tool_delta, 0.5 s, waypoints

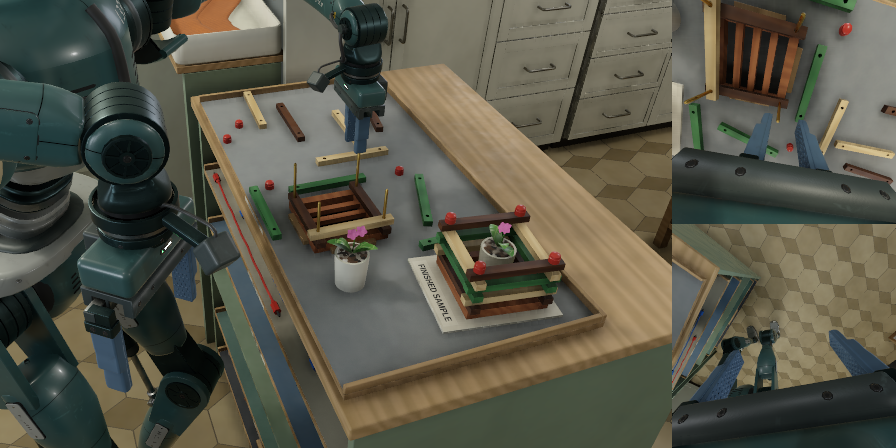R -144 490 467, 0 100 0, -32 0 -95, 110. L 66 648 1084, 0 100 0, -36 0 93, 31. Base. Camera 781, 3 61 79, 100 -5 0

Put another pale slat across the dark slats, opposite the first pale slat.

R500500500 L459597538500500500500 B500500500
